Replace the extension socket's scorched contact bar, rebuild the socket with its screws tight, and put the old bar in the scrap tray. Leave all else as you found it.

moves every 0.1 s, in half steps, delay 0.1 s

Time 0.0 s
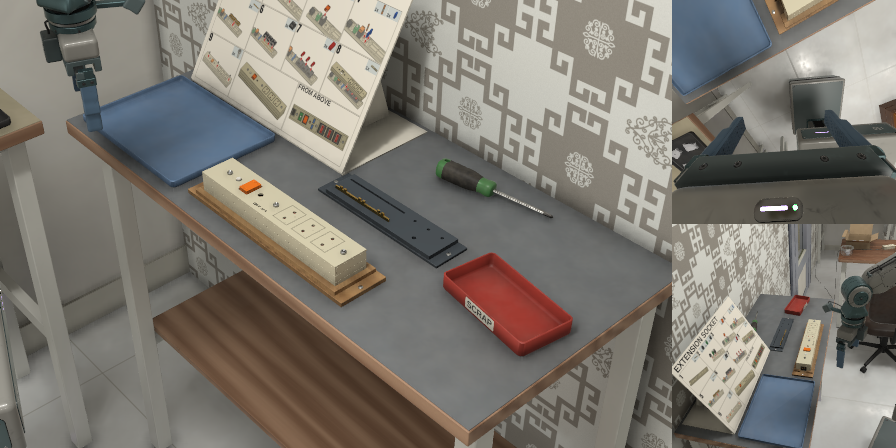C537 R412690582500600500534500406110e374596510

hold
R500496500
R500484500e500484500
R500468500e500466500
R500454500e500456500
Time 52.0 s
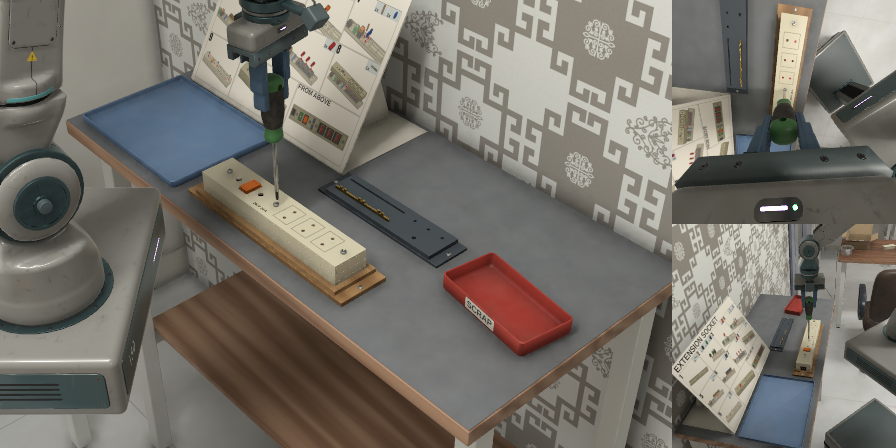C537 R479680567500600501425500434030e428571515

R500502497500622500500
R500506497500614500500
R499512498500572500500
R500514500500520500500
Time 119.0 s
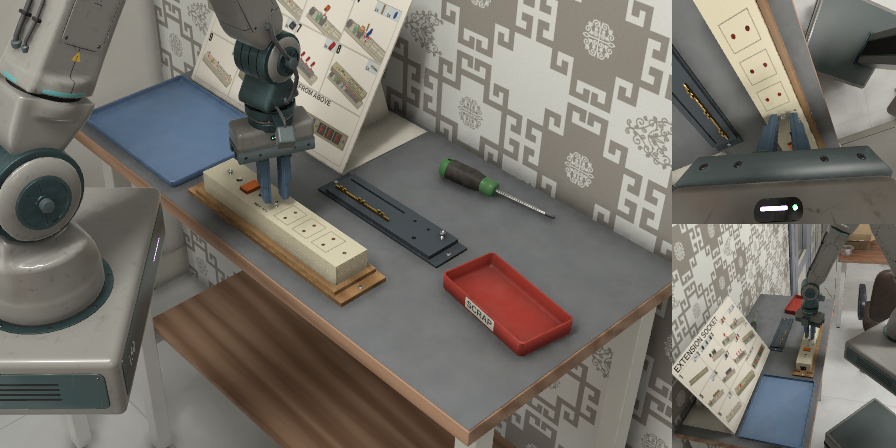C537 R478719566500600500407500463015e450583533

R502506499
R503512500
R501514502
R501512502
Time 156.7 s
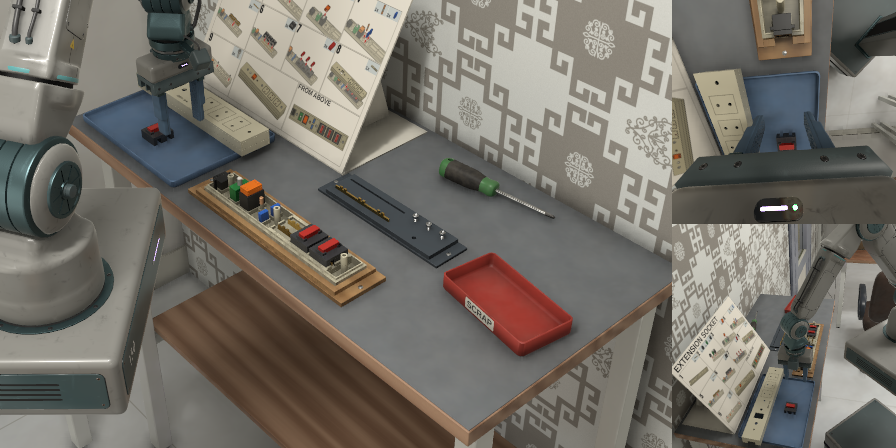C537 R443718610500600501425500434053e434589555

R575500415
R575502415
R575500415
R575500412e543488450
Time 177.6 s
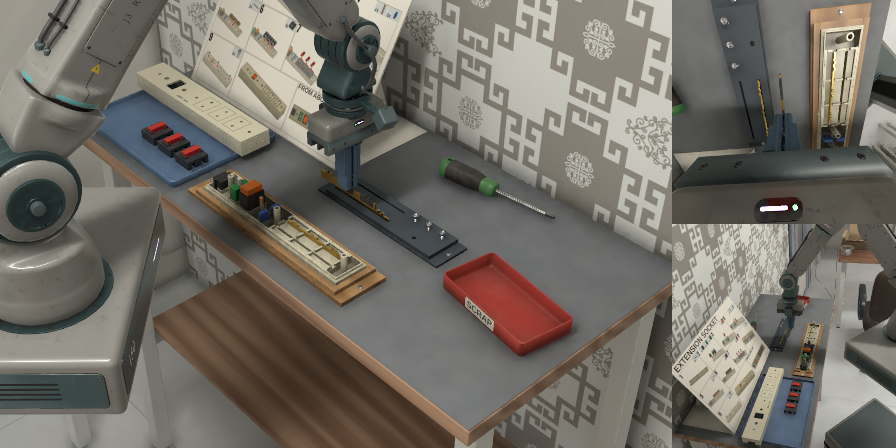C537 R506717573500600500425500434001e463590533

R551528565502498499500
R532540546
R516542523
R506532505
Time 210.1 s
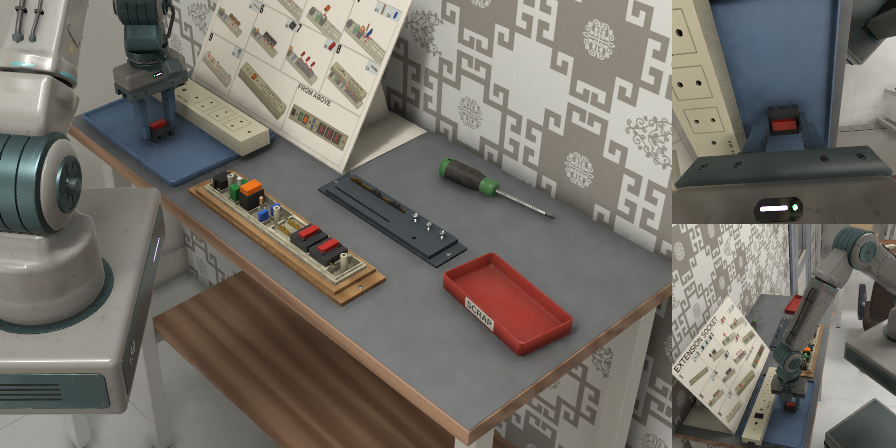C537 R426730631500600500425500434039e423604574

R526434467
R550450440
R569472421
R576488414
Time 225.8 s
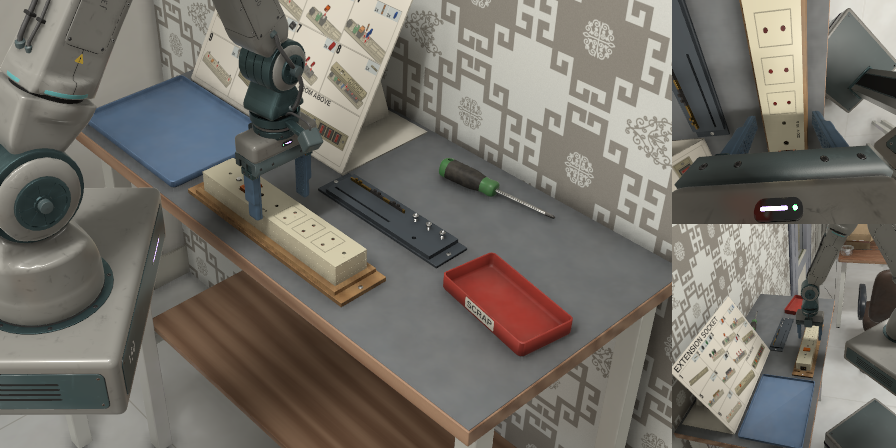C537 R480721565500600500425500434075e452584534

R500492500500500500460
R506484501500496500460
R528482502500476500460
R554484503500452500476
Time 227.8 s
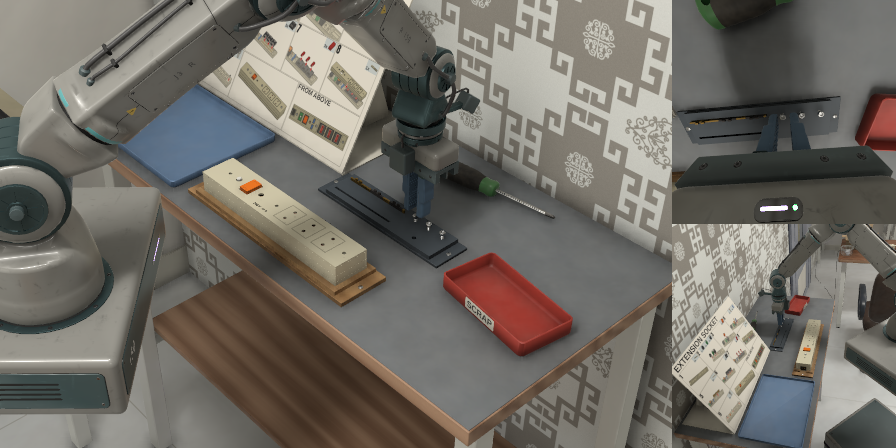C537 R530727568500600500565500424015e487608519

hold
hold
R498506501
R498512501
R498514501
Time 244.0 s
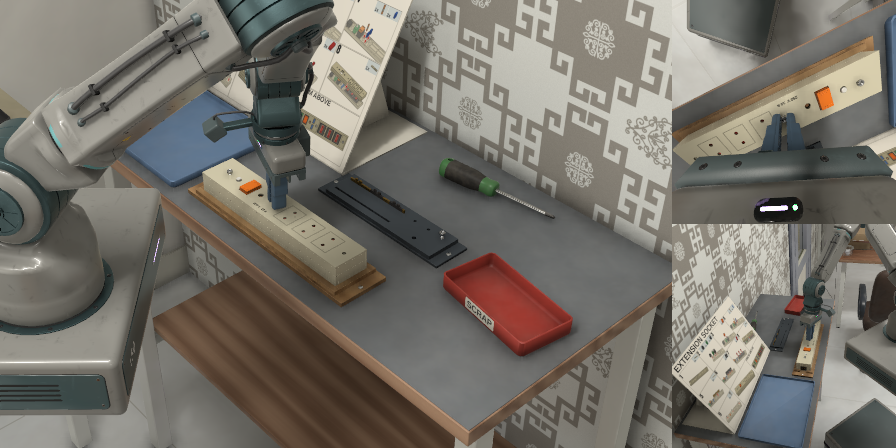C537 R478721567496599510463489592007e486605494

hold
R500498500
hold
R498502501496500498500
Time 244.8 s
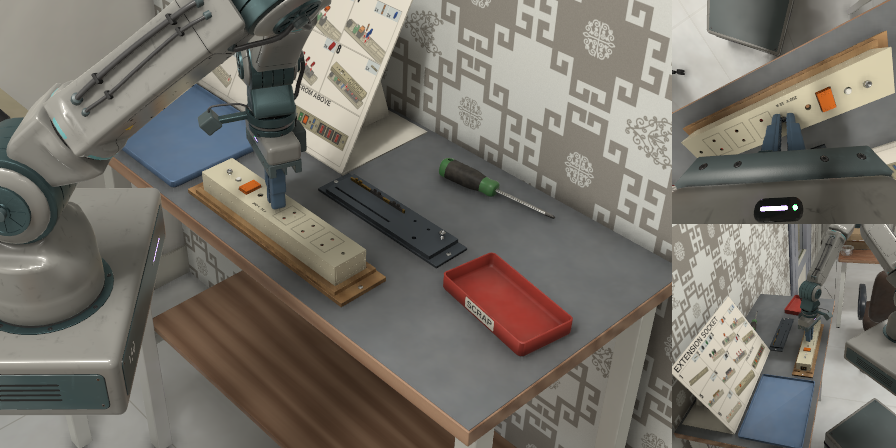C537 R478722567500600500475500597007e485602503

R501506502502618499500
R500506503502620499500
R500506503502620499500
R500506503502620499500
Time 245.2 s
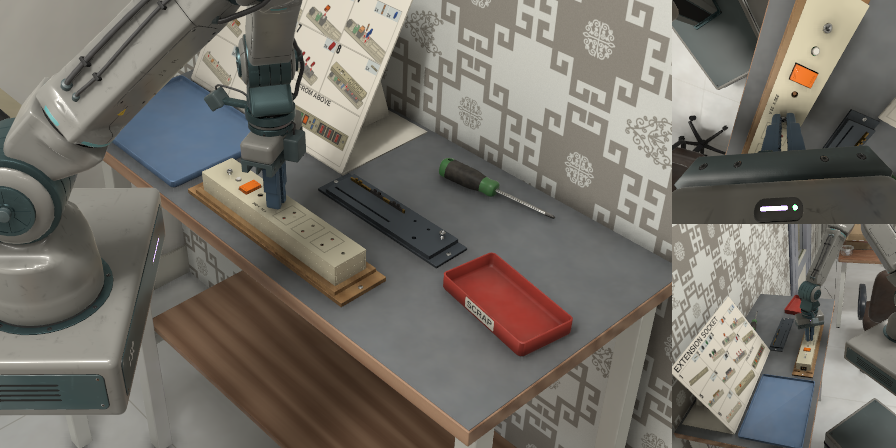C537 R478722567500600500555500584007e478596510

R500506503502620499500e470478531
R500506503502620499500
R500506503502620499500
R500504503502620499500
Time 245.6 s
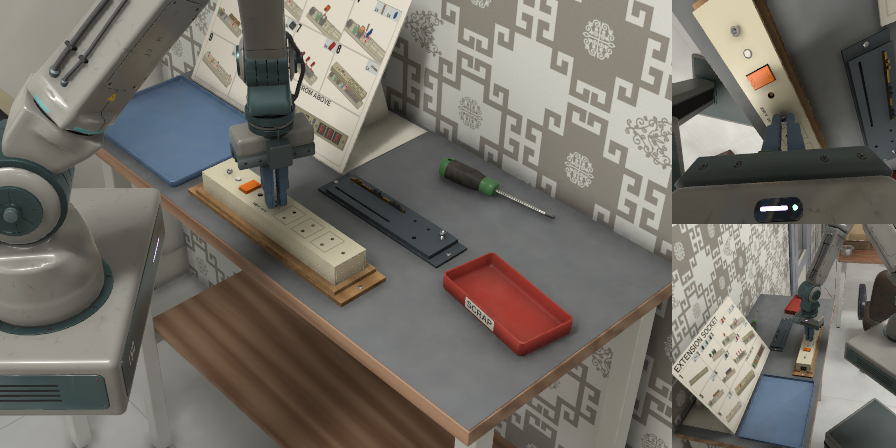C537 R478722567500600499599500514007e471591516

R500504503502620499500
R501504504502620499500
R501504504502620499500
R501504504502620499500
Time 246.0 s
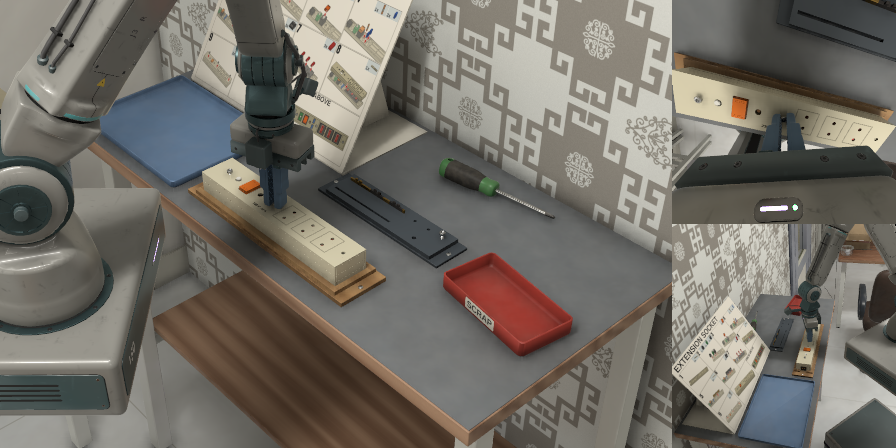C537 R478722567499600499582500443007e465588521

R500504503502620499500
R500504503502620499500
R500504503502620499500
R500504503502620499500e478496528
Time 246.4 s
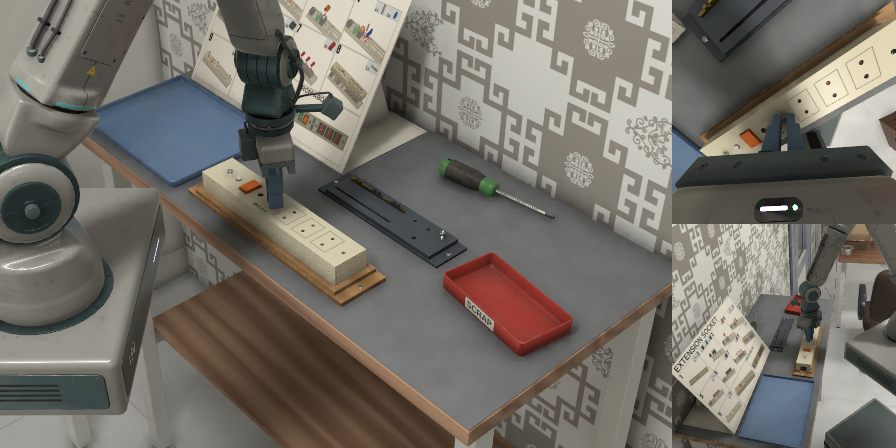C537 R478722567500600500510500401007e459586528

R500504503502620499500
R498504504500620500500
R498504504500620500500
R497504502502596499500
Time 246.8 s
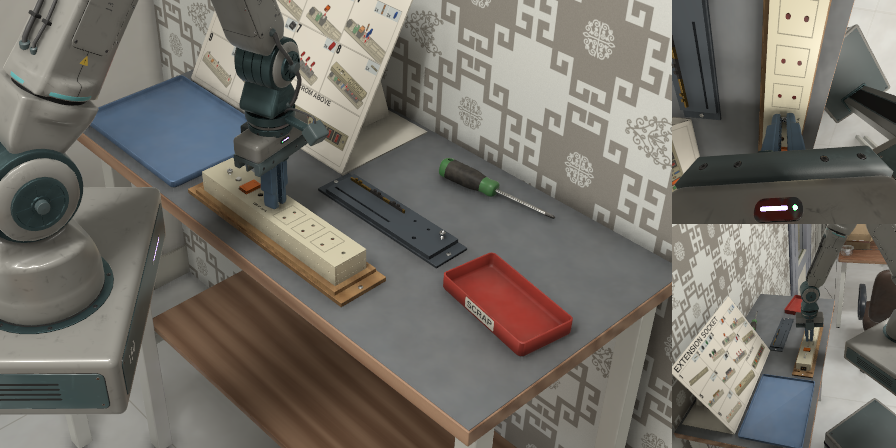C537 R478722567500600499424500435007e452585535

R497504502503550500500
hold
hold
R500500500500500500500
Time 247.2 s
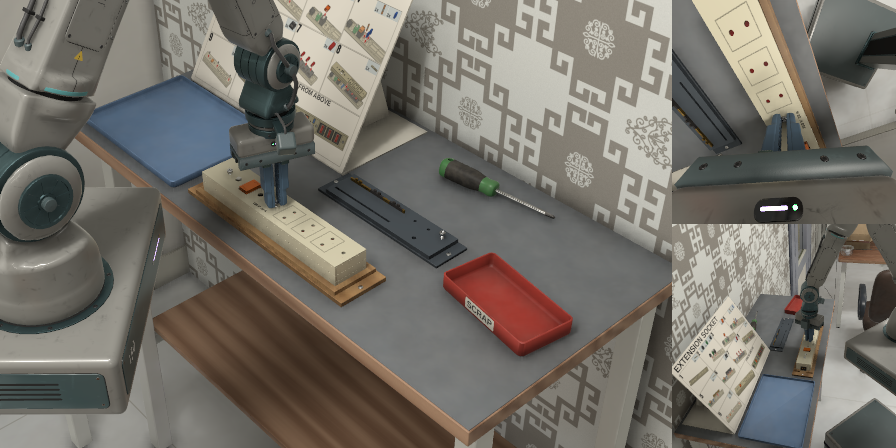C537 R478722567500600500407500463007e450584537

hold
hold
hold
R498500501500500500510
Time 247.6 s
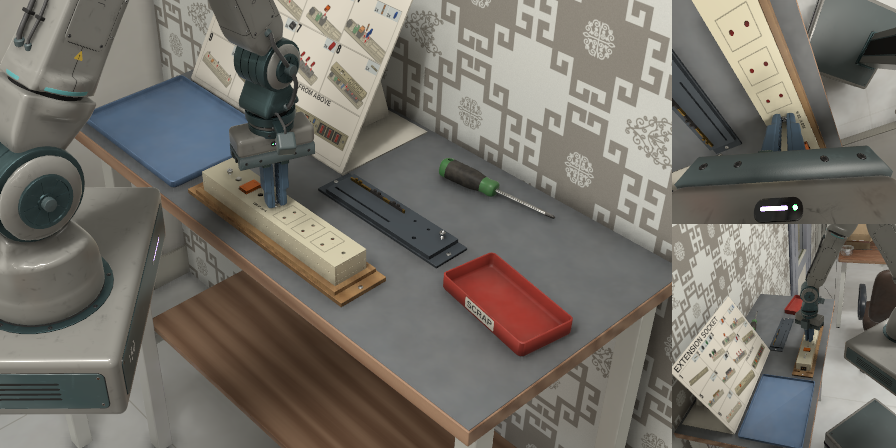C537 R478722567500600500407500463007e450584536

R498500501500500500509
hold
hold
hold
R500492500
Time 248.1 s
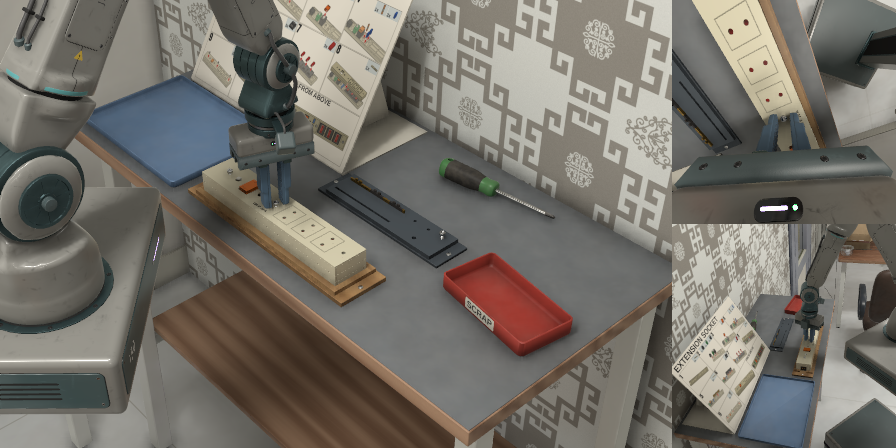C537 R478722567500600500407500463016e450584537

R500484500500498500500
R520480498500480500500
R547484494500456500500
R576490490500434500500
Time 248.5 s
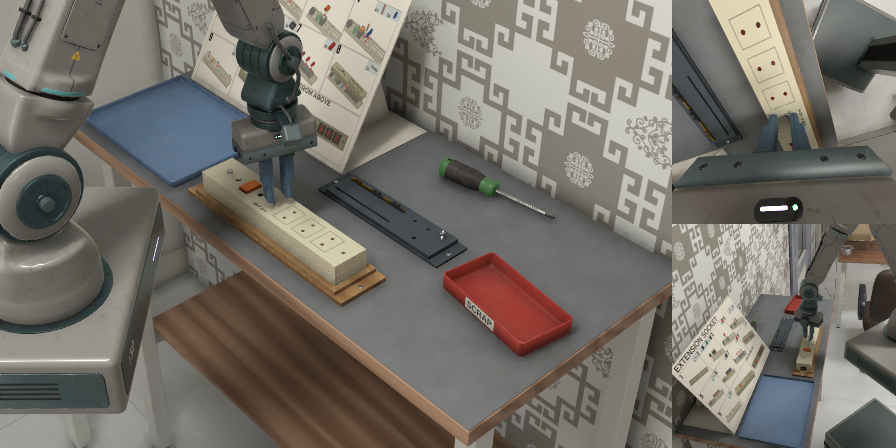C537 R483718566500600500414500449016e451583533

R592496489500418500500
R600498488500412500500
R601498487500410500500
R603500486500408500500
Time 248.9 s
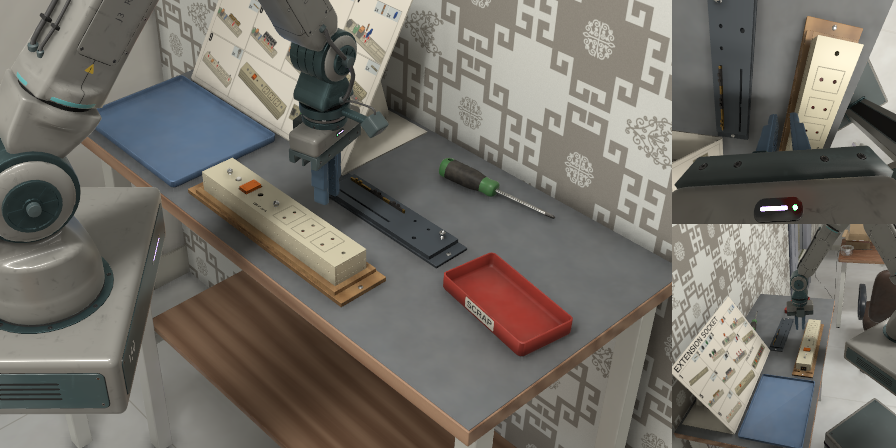C537 R500718564500600500451500413016e461587528

R602500484500408500500e571540452
R600500486500408500500
R601500487500408500500
R598508489500410500500
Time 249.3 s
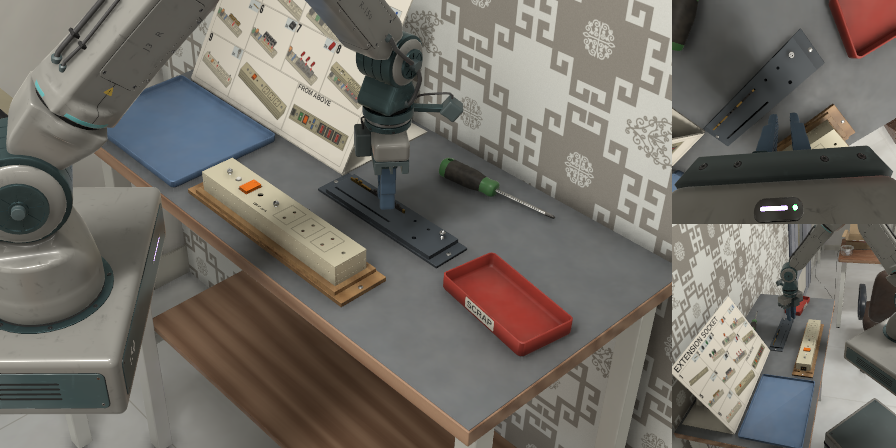C537 R521718560500600500516500401016e475595518

R592520489500416500500
R566534490500438500500
R538542495502464499500
R513536501502484499500
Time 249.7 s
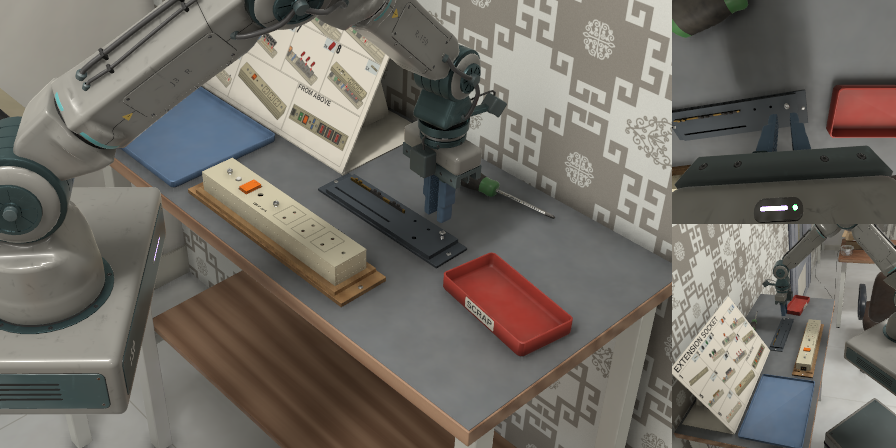C537 R538724558499600500564500423016e489609511

R503522500
R500508500
R500502500
hold
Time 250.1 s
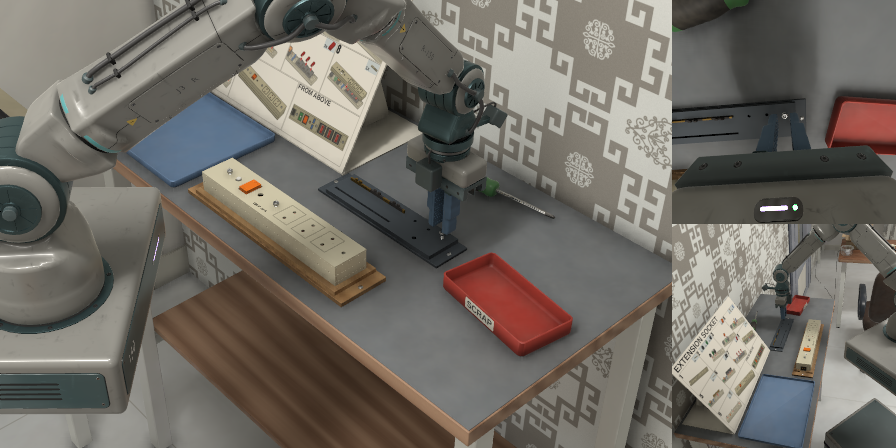C537 R539727558500600500566500425016e490610511

hold
R500506500
R500514500
R502516499
R502514499
hold
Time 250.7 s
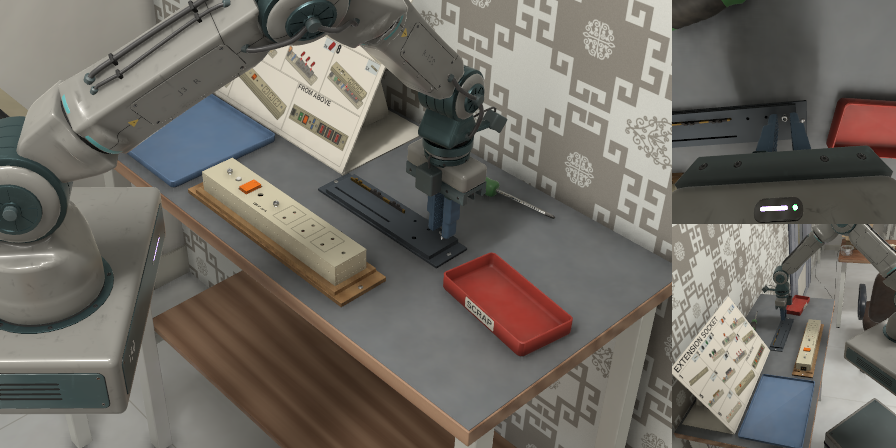C537 R539729558500600500566500425016e491612512

hold
hold
R500500500500500500484
hold
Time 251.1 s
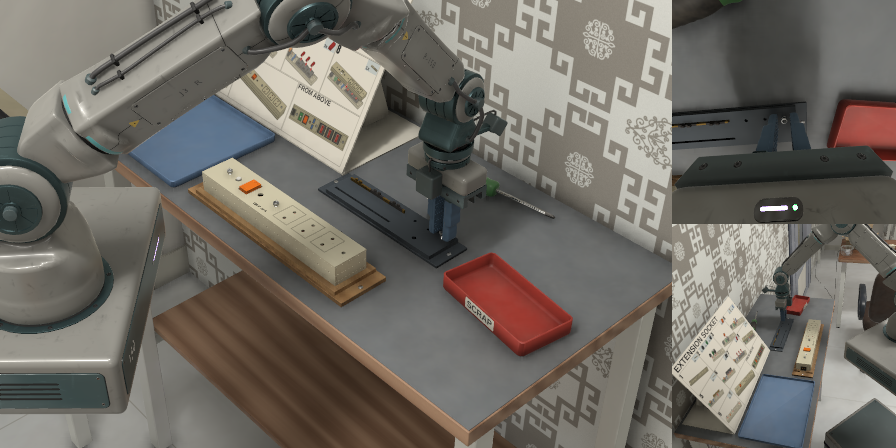C537 R539730558500600500566500425008e491612512

hold
hold
R500494500
R500482500
R495464496500492500500
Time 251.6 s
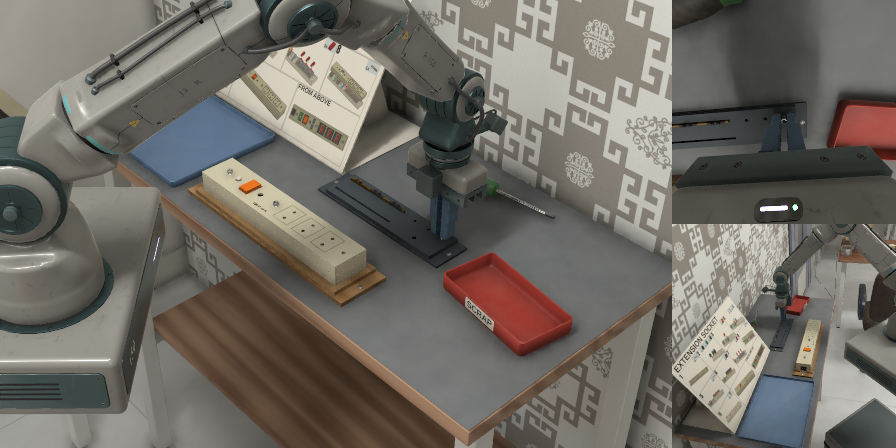C537 R539729558500600500566500425007e491612512

R487442492500478500500
R472438485500450500500e477460460
R455450475500416500500e476464446
R445470468498394501500e480472441
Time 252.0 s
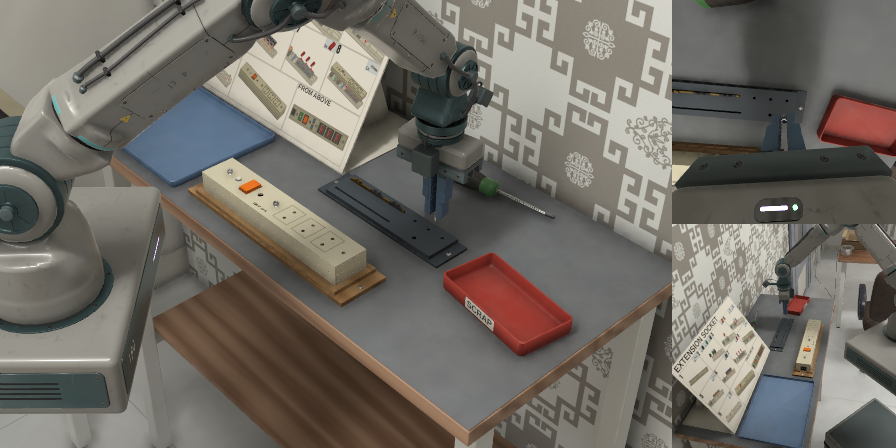C537 R533718555500600500588500452007e486604504

R442486467498388501500e484480443
R442496467500386500500e488486445
R442502467500386500500e489490446
R441502466498386501500e491494445
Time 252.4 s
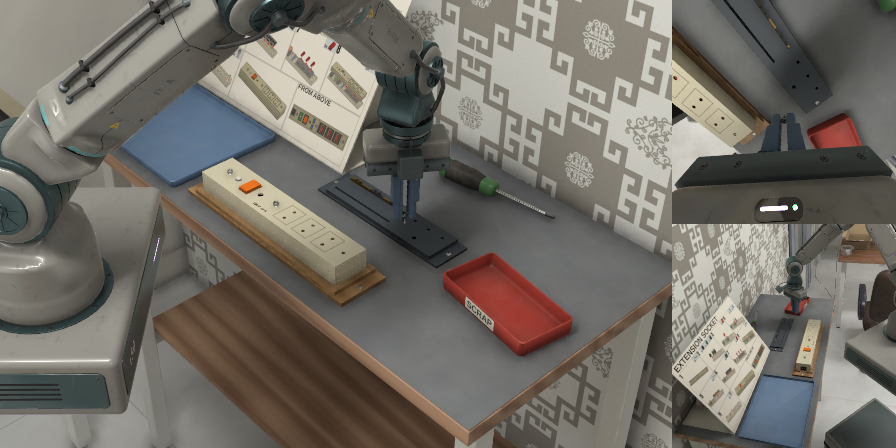C537 R521716549500600500595500532007e482600493

R441502466498386501500
R442500467500386503500
R442500467500388503500
R449502470498398501500
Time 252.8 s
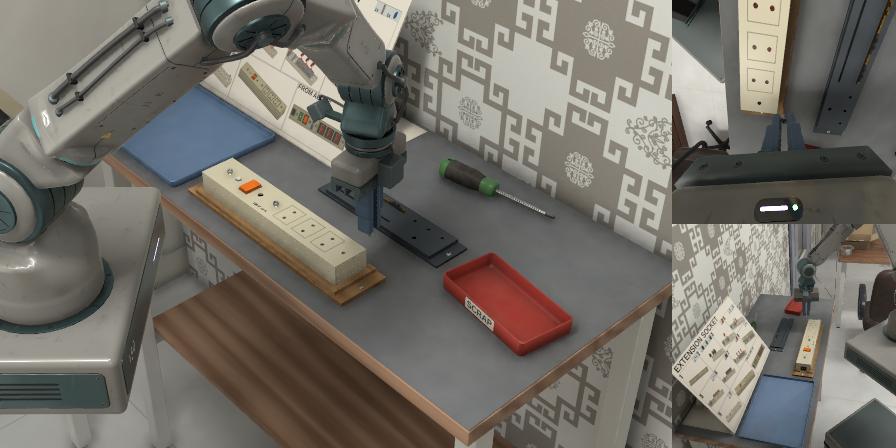C537 R509716542500600500541500591007e480599482

R458504476500418500500
R472504485500446500500
R488508494500476500500
R497508500e508512494
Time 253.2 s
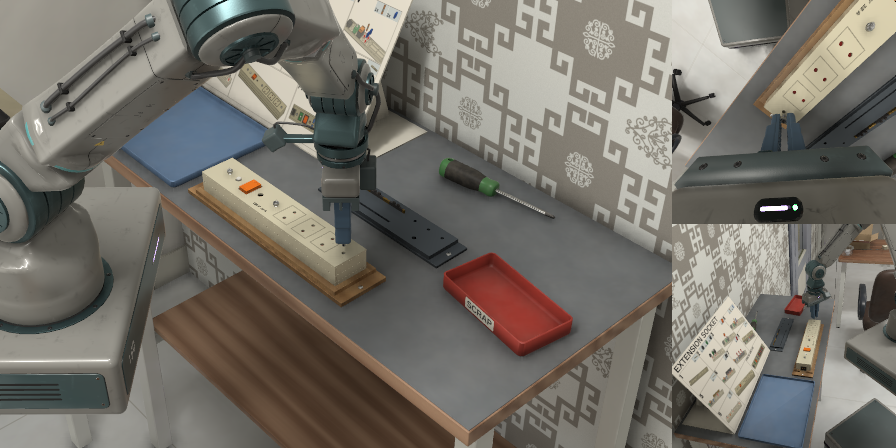C537 R502716539500600500501500600007e478599477

Re507510495
R502502499500500500500
hold
hold
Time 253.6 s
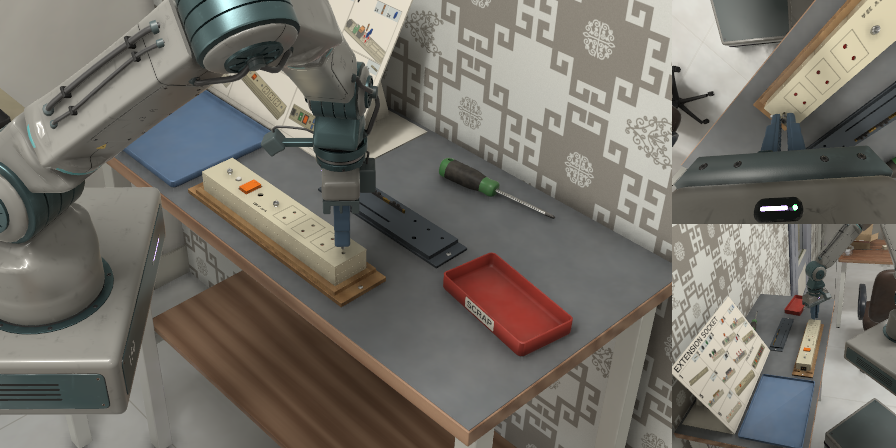C537 R502717539500600500500500600007e479601476

hold
R500504500510500500500
R503508500518500502500
R502510496520500501500
R500510497517500500500
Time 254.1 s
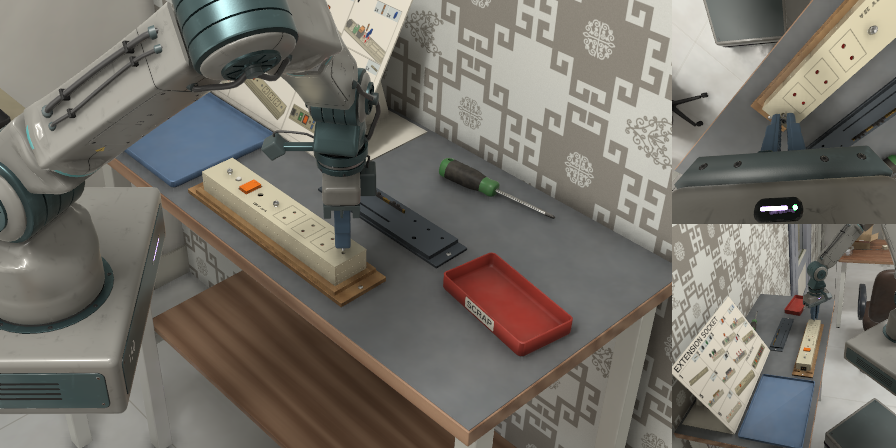C537 R503718539500600506500494600007e479602472

R499508498517500500500
R500506500518500502500
R500504497
R500504497503500500500
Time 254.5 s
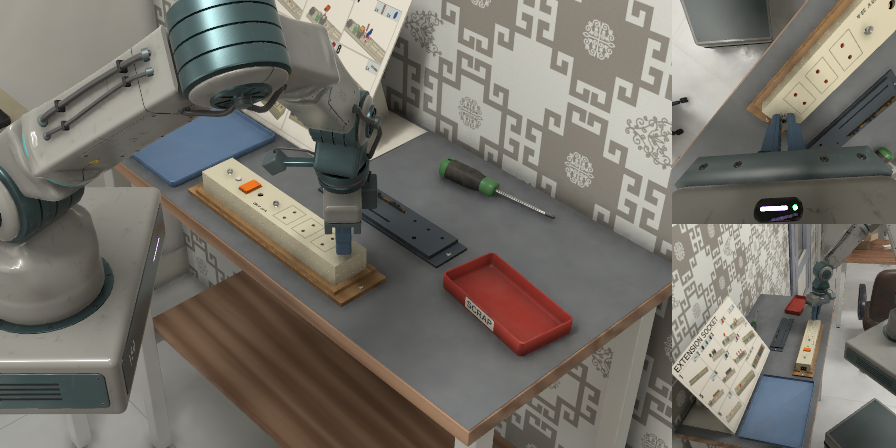C537 R503720539500598519500481598007e478605465

R498504501484500499500
R501502504473500500500
R501500504477500499500
R501498502490500500500
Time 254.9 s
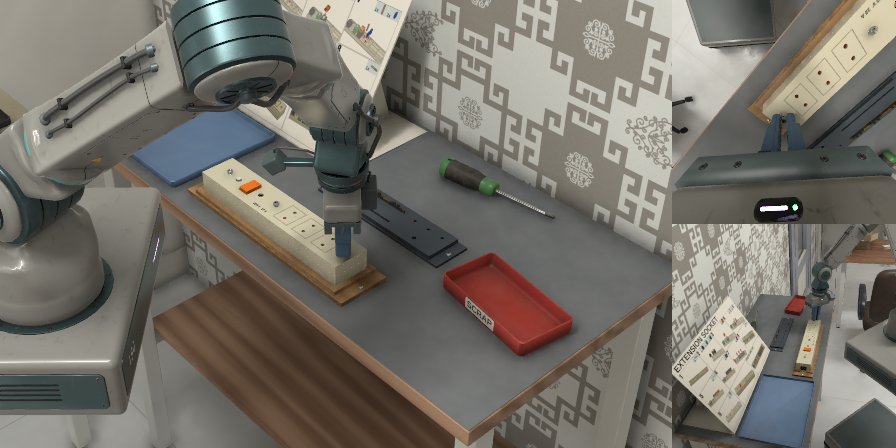C537 R503721539500600509500491600007e480603472

hold
R500500500
hold
R500504500497500500500
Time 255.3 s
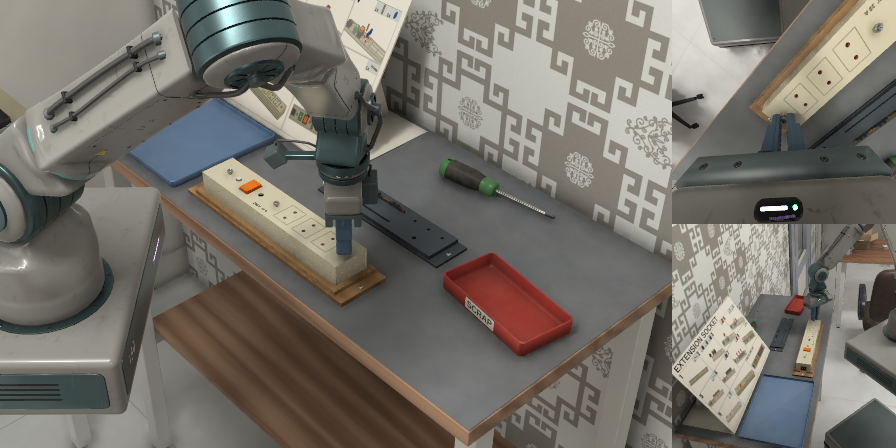C537 R503720539500600507500493600007e480603473

R501508502490500500500
R500508503487522499500
R500504503493566500500
R500500503497602500500
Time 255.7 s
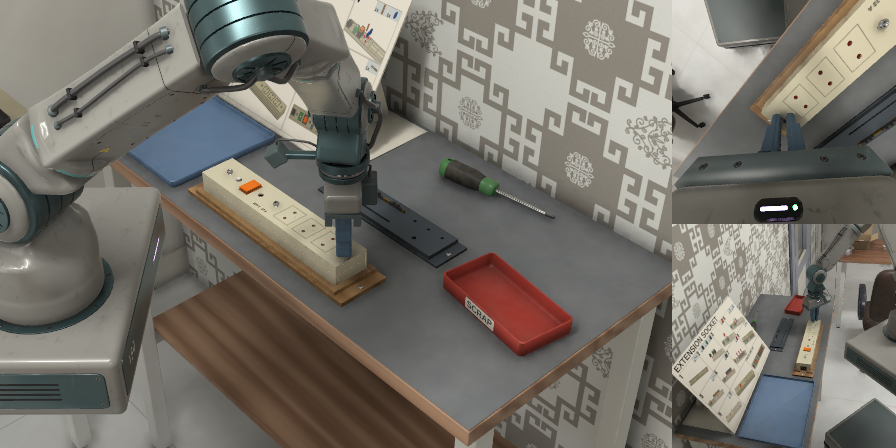C537 R503722539500600501511499599007e481601479

R501500502500618500500
R501500502500618500500e483472542
R500500503500618497500
R500500503500618497500
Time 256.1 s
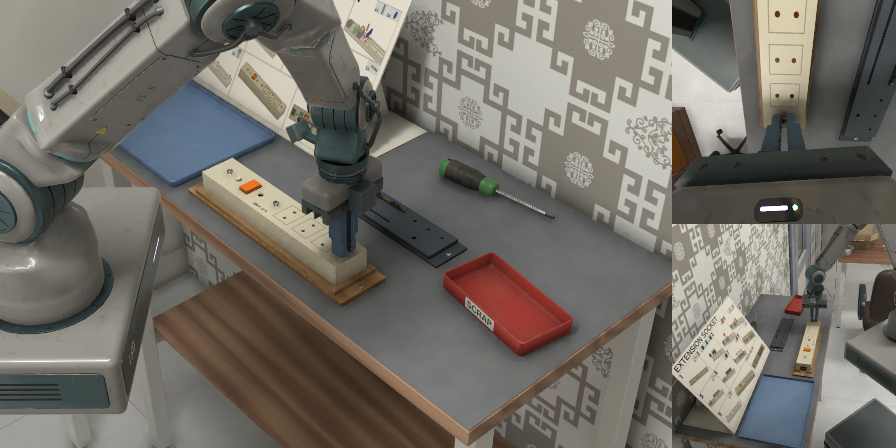C537 R503722539500600500581500559007e477595488

R500500503502620499500
R501500502502620499500e482484537
R500500503502618499500
R500500503502618499500
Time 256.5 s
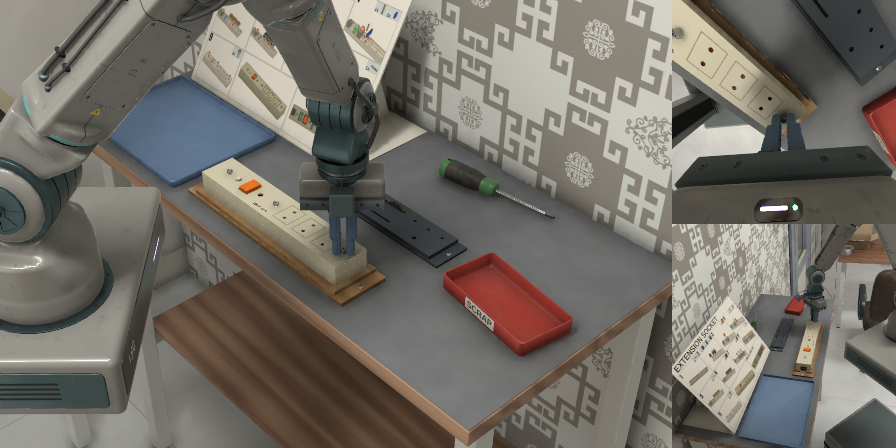C537 R503722539500600500597500477007e473591497

R501500504502618499500
R501500504500618500500
R501500504502618499500
R500500503502620499500
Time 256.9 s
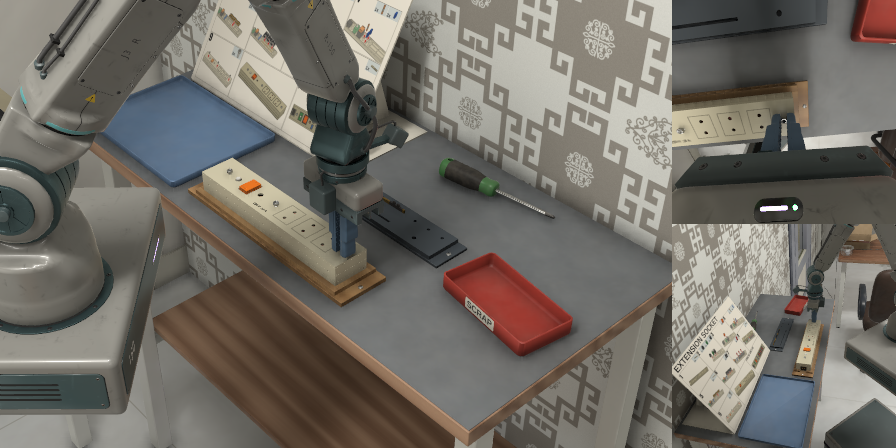C537 R503722539500600500556500417007e470589504

R500500503502620499500
R500500503500618500500
R498500504502618499500
R498500504502618499500
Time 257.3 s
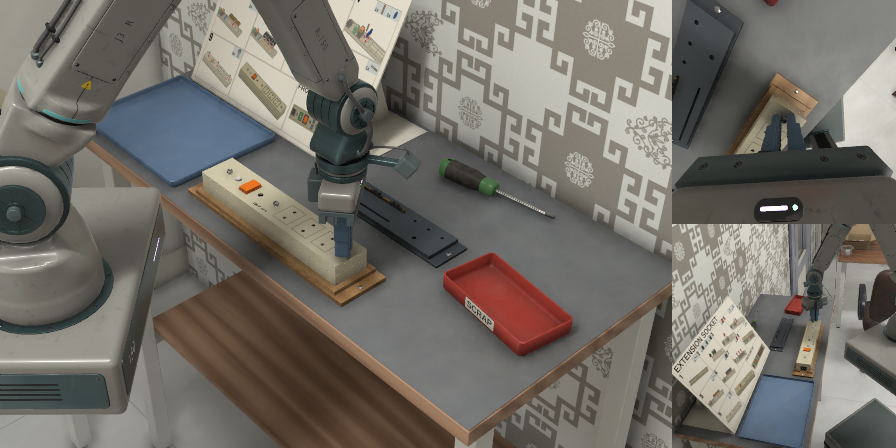C537 R503722538500600499473499404007e467587512

R499500506500618500500
R499500506501618502500
R497502507502618499500e488500528
R496502505502598499500
